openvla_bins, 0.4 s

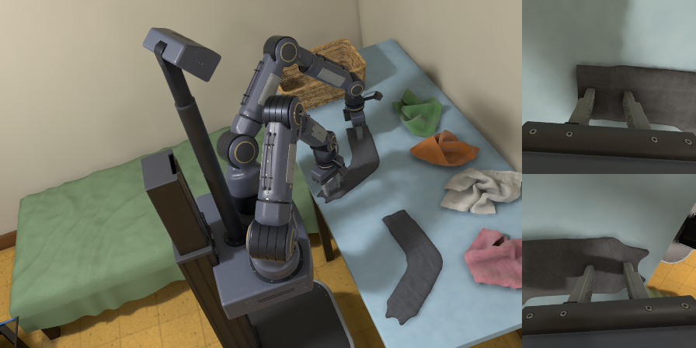R 243 50 1903, 22 70 68, -75 57 -34, 40. L 365 -155 2073, 22 70 68, 7 69 -72, 40. Base. Camera 2201, -22 -70 -68

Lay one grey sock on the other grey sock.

131 126 129 128 128 128 76 128 130 126 128 128 127 67 128 128 128
